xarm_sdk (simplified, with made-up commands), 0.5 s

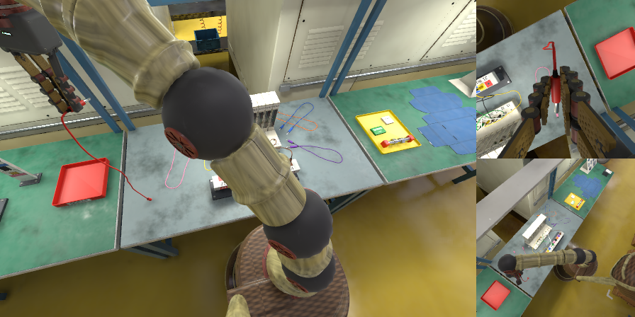R 469 479 599, -13 12 -98, 41 91 6, 12. Base. Camera 43 181 921, 50 -12 -86, -23 -97 0
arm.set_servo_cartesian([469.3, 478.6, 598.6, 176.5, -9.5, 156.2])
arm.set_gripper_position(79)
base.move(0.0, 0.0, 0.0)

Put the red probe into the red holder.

arm.set_servo_cartesian([473.1, 489.5, 588.4, 177.2, -9.7, 168.3])
arm.set_gripper_position(47)
base.move(0.1, 0.0, 0.0)
